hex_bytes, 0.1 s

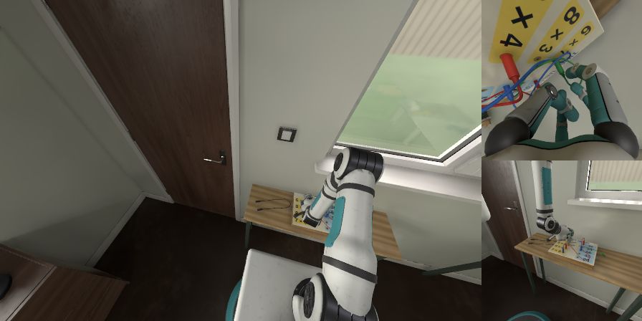R 441 922 481, 39 64 66, 33 -77 55, 35, tips 0 28 100, 23 -8 146, 14 20 146, -14 20 147, -23 -7 146. Base. Camera 1016, 0 74 67, 100 0 0

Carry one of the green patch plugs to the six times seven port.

7F87E4854800800800C75800800800800800800800800800800800800800800800800800800
